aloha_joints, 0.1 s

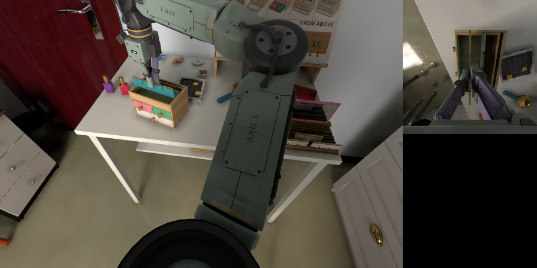R joints 37 111 -88 82 -69 94 -9, 786 63 159, 0 0 -100, 82 -57 0, 2. Torso joints 618. Base. Camera 232 -12 542, 63 -10 -77, -16 -99 0
[0.647, 1.937, -1.543, 1.435, -1.207, 1.644, -0.159, 0.02, 0.618, 0.000, 0.000, 0.000]

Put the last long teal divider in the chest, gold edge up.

[0.651, 1.929, -1.549, 1.447, -1.214, 1.634, -0.156, 0.00, 0.618, 0.000, 0.000, 0.000]
